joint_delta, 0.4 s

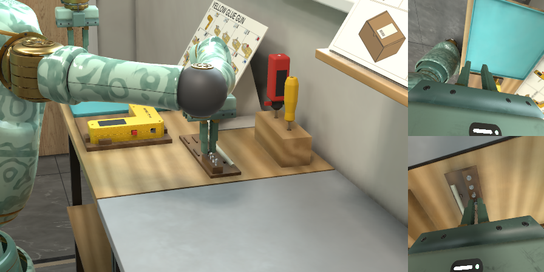R joints 105 58 -92 114 -125 106 -49, 495 -271 45, 0 0 -100, -95 32 0, 8. L joints 113 61 -78 124 -124 129 90, 443 259 160, 0 0 -100, 94 -33 0, 25. Torso joints 177. Base. Camera -347 -1388 616, 56 75 -36, 81 -59 2

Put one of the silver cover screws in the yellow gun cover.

R518501504500507519489499 B500500500
